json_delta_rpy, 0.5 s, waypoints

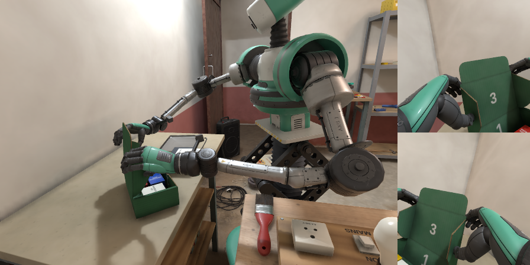R 629 14 167, 30 76 -57, 61 31 73, 56, tips 14 11 124, 21 85 125, 4 80 125, -13 81 122, -27 82 110. L 562 210 167, 70 -43 -57, -68 -15 -72, 56, tips 14 -12 124, 21 -84 125, 4 -80 125, -12 -80 121, -28 -81 109. Base. Camera 425 812 456, -9 -95 -31, -99 11 -6

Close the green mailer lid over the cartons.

{"right": {"position": {"x": -41.1, "y": -8.3, "z": -30.3}, "rotation": {"roll": 1.6, "pitch": -16.2, "yaw": 14.4}, "grip": 0.41, "thumb": {"thumb_x": 1.4, "thumb_y": 12.2, "thumb_z": -1.0}, "index": {"index_x": -0.1, "index_y": -6.3, "index_z": -0.1}, "middle": {"middle_x": 0.0, "middle_y": -2.3, "middle_z": -0.2}, "ring": {"ring_x": 0.0, "ring_y": -4.0, "ring_z": 0.0}, "little": {"little_x": -0.3, "little_y": -2.5, "little_z": -0.8}}, "left": {"position": {"x": -37.5, "y": -11.1, "z": -28.4}, "rotation": {"roll": 9.0, "pitch": -14.2, "yaw": -15.7}, "grip": 0.38, "thumb": {"thumb_x": 1.9, "thumb_y": -14.6, "thumb_z": -1.0}, "index": {"index_x": 0.1, "index_y": 8.8, "index_z": 0.0}, "middle": {"middle_x": 0.0, "middle_y": 1.3, "middle_z": 0.0}, "ring": {"ring_x": 0.0, "ring_y": 3.0, "ring_z": 0.0}, "little": {"little_x": 0.0, "little_y": 1.9, "little_z": 0.0}}, "base": {"forward": 0.0, "left": 0.1, "turn_left": 0.0}}
